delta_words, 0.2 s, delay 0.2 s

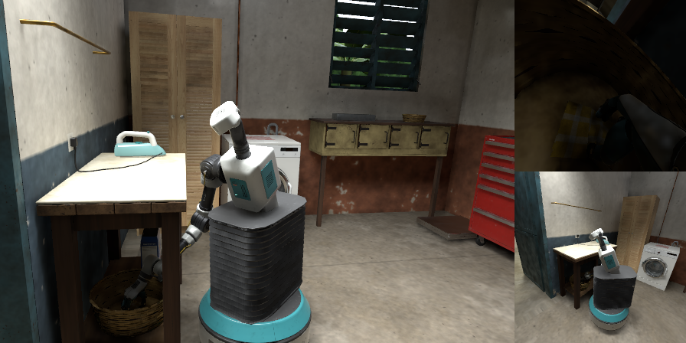R -532 1008 1466, 0 100 1, -69 1 -72, 50, tips 15 13 124, 24 78 125, 5 78 125, -10 41 65, -22 39 59. Camera 1228, 1 21 98, 100 -4 0

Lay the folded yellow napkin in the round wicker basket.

R down 2 close 23t501518498i500496499m500495499r500500497l502500496
